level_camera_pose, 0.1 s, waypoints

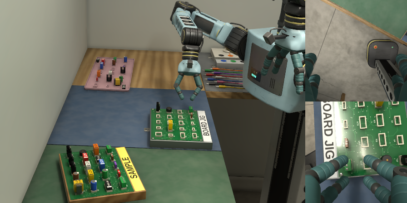R 157 663 1557, -3 91 -41, -100 0 8, 21, tips 19 -19 131, 19 19 131, -19 19 131, -19 -19 131. L 355 401 1082, 0 100 0, -44 0 90, 112, tips 19 66 131, 19 -66 131, -19 -66 131, -19 66 131. Base. Camera 755, 2 40 91, 100 -5 0
R539666639497591459400500508021t500500500i500500500m500500500r500500500 L589600521500600500456500590112t500500500i500500500m500500500r500500500 B500500500

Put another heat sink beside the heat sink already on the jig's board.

R527663658489594468405500532023t500500501i500501500 B500500501
